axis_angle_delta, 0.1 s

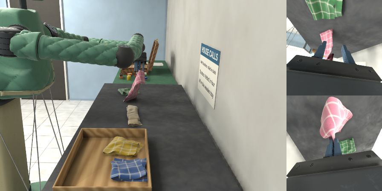R 686 325 1075, 5 3 -100, -99 -16 -5, 3. L 686 509 1033, 0 -62 -78, 100 6 -4, 50. Base. Camera 720 -1458 1431, 0 96 -29, 100 0 2

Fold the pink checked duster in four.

right position: 1.5 -0.9 3.6; rotation: 0.71 -0.62 -0.33 1.5; gripper: 0.4
left position: 1.0 -0.8 0.7; rotation: -0.99 -0.12 -0.08 6.1
base: 0.0 0.0 0.0
